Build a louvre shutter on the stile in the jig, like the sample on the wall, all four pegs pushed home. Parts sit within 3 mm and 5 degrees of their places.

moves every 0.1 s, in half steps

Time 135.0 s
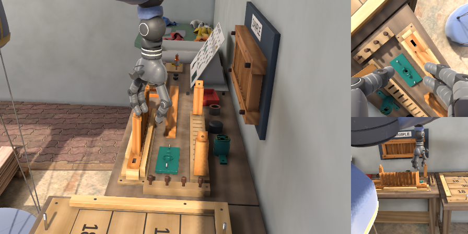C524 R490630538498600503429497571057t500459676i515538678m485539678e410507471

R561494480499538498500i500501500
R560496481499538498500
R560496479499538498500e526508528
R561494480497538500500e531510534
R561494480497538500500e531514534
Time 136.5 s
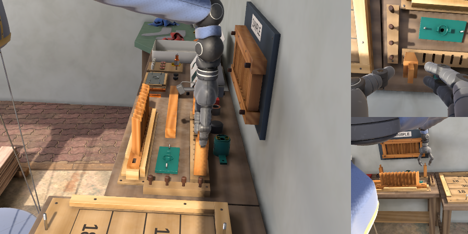C524 R528640525499600501502499600058t500459676i515539678m485539678e428521492

R497500503499500498500e507500512
Re506508508
hold
hold
hold
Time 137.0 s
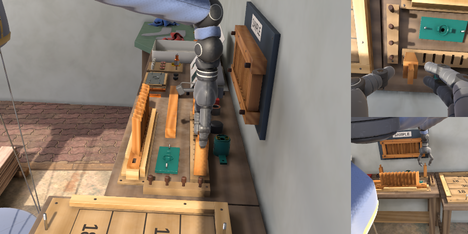C524 R528640525500600500502500600058t500459676i515539678m485539678e429521493

hold
R497494503
hold
hold
hold
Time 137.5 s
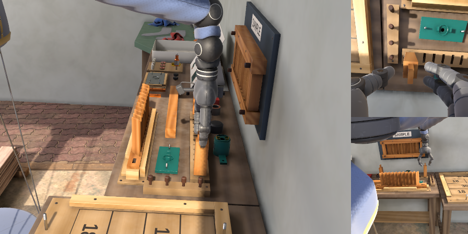C524 R528640525500600500502500600058t500459676i515539678m485539678e428520492

R497506503t500508500i500492500m500492500
R497518503t500512500i500489500m500489500
R498528504t500512500i500489500m500488500
R498530504t500512500i500489500m500489500
R495524504t500512500i500489500m500489500
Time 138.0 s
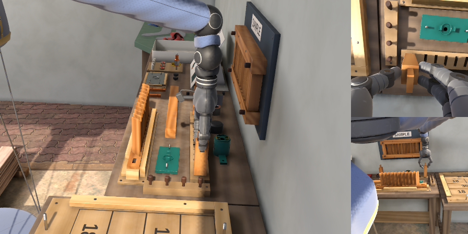C524 R528647525500600500502500600030t500474677i515526678m485526678e429524493

R497512503t500512500i500489500m500489500
R497504503t500503498i500498499m500498499
Rt500510495i500493497m500493497
R497504503t500518491i500487494m500487494
Rt500519492i500486495m500486495
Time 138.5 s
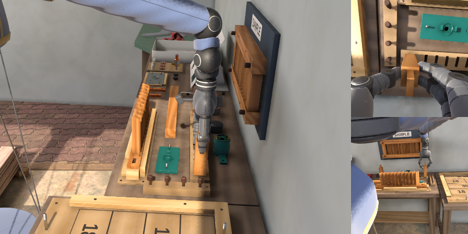C524 R528648525500600500502500600027t500476676i515524678m485524678e429525493

Rt500519492i500485495m500485495
Rt500519493
R497496503
R497486503
R497468503
R497440503
R493420504500496500500
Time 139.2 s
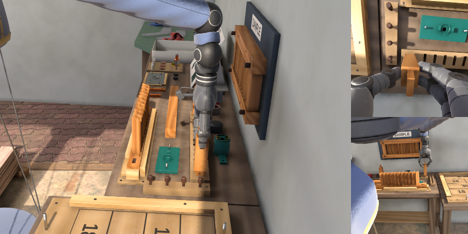C524 R528642525500600500502500600026t500476676i515524678m485524678e428522492

R484424506498486501500e494456499
R475444505498478501500
R470466507500470500500
R464480507501464502500
R461490506500464503500
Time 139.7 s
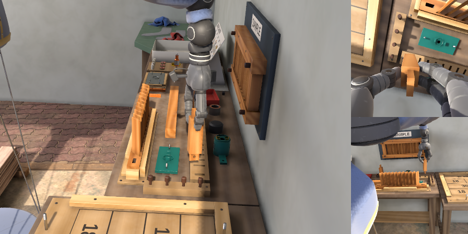C524 R522629526500600500480500598026t500476676i515524678m485524678e424512487

R461494509498464501500
R462496511500464500500
R461494509500464500500
R461496506500464500500
R462496508501462502500e490490488
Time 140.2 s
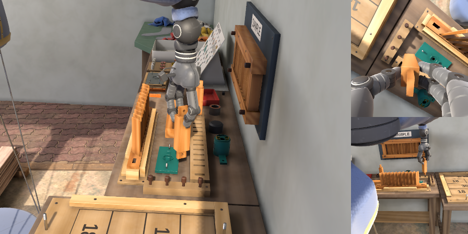C524 R512629528500600500448500585026t500476676i515524678m485524678e419509481

R462498508501462502500e491490489
R462496508500464500500e490494488
R461496509500464500500e486492486
R461494509501464502500
R461496509501464502500
